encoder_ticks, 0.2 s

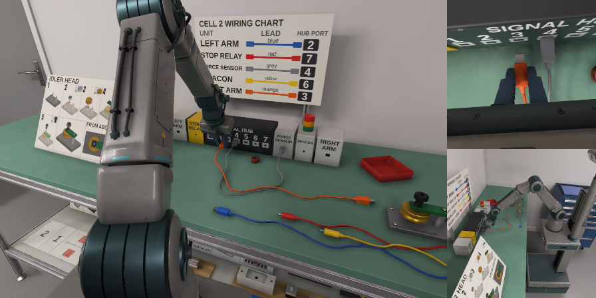R joints -22 39 -14 97 6 21 11, 683 104 46, 42 -3 -91, -6 -100 0, 16. Torso joints 481. Base. Camera -127 -187 468, 84 30 -46, 32 -95 -2
1796,2491,1883,3147,2118,2290,2174,16,481,0,0,2048

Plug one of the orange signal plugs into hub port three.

1799,2496,1884,3134,2118,2297,2173,0,481,0,0,2048
